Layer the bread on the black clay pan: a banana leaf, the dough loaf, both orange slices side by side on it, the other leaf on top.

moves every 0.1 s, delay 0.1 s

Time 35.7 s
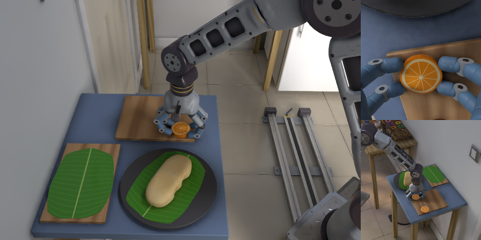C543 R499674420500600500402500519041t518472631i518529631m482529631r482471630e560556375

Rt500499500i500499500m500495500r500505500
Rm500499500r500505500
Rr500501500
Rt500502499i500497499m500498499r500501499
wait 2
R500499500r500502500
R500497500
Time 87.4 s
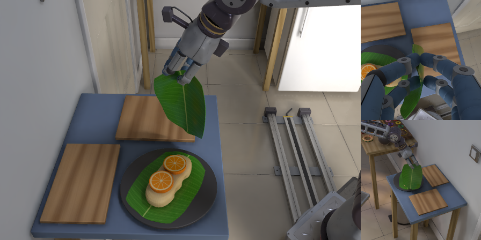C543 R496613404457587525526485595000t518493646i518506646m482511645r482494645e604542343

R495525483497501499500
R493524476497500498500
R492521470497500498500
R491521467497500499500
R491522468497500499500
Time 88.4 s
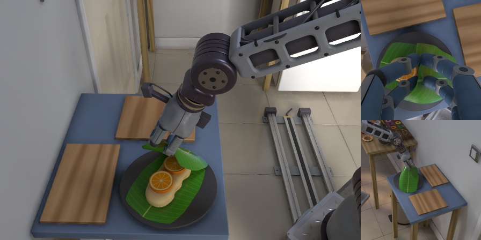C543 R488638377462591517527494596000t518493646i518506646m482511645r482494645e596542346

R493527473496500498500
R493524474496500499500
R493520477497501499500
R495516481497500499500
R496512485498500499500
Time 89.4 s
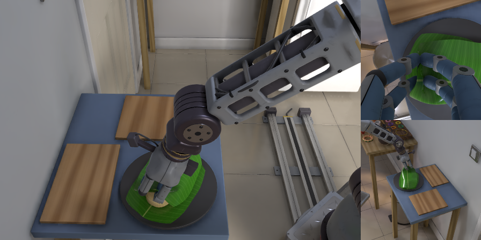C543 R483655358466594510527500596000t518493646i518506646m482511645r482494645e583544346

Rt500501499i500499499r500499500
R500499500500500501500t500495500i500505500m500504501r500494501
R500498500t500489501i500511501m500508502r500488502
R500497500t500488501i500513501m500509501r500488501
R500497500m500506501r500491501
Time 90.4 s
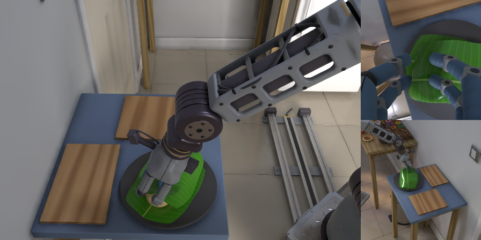C543 R483653358465593510527500596024t518480647i518520646m482519647r482480647e584544346

hold
hold
R500494500499500501500t500497500i500503500m500504500r500497500
R501486500499500503500t500493500i500507500m500507500r500493500
R502480500499499504500t500490500i500510500m500510500r500490500
R503477498499499505500t500489500i500511500m500511500r500489500
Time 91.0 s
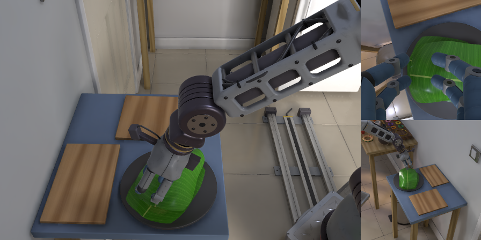C543 R483650358463593509527501596030t518477647i518523646m482523647r482477647e587543346

R507477493499500505500t500489500i500512500m500512500r500489500
R513479488499500505500t500492500r500491500
R518484483499499505500
R520488480499499504500
R520492480499500504500r500499500
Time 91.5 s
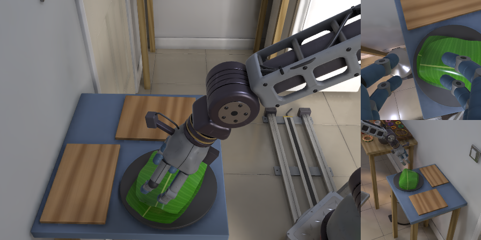C543 R489638352454588507526506596059t518462647i518537646m482537647r482462647e602542344

R518494483499500504500m500501500
R514495487499499504500
R510497490499499504500
R506499495
hold
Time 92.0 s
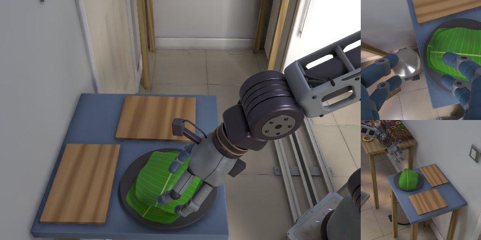C543 R497635344447585505524509597060t518462647i518538646m482538647r482462647e615543345

hold
hold
hold
hold
hold
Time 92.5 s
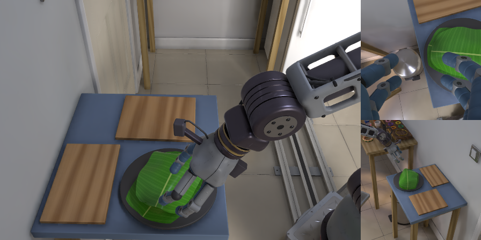C543 R497635344447585505524509597060t518462647i518538646m482538647r482462647e616543345

hold
hold
hold
hold
hold
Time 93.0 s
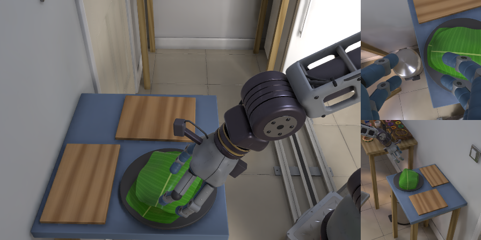C543 R497635344447585505524509597060t518462647i518538646m482538647r482462647e616543345

done
